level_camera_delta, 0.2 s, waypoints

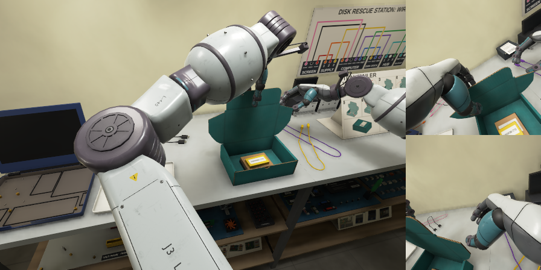R 354 406 767, -79 58 -18, -22 0 97, 46, tips 21 25 153, 30 91 154, 6 91 155. L 167 312 667, 0 100 0, 23 0 -97, 54, tips 21 -18 153, 29 -93 155, 6 -93 154. Base. Camera 586, -1 58 81, 100 2 0

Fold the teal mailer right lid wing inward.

R500499500500500500501t500500500 L500510500500500500492t500496500i500505500m500503500 B500500500
